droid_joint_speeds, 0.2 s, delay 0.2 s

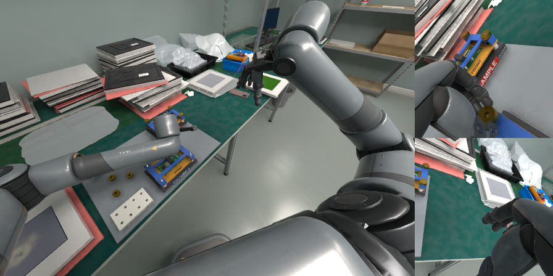R joints 25 71 3 133 67 -97 46, 504 -291 334, 0 0 -100, 100 0 0, 96, tips 17 -13 122, 29 106 123, 6 107 125, -18 107 121. L joints 64 40 -78 110 33 -81 91, 568 0 99, 0 1 -100, -100 -5 0, 20, tips 16 -26 124, 25 -63 125, 6 -62 125, -14 -43 56. Torso joints 595. Base. Camera 125 -23 596, 63 -19 -75, -29 -96 0

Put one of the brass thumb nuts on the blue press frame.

[0.00, 0.00, 0.00, 0.00, 0.00, 0.00, 0.00, 0.00, 0.000, 0.000, 0.000, 0.000, 0.000, 0.000, 0.000, 0.000, 0.000, 0.000, 0.000, 0.000, 0.00, 0.00, 0.00, 0.00, 0.00, 0.00, 0.00, 0.73, -0.003, 0.054, 0.007, 0.000, -0.042, 0.007, 0.000, -0.029, 0.005, 0.000, 0.000, 0.000, 0.000, 0.000, 0.000, 0.00]
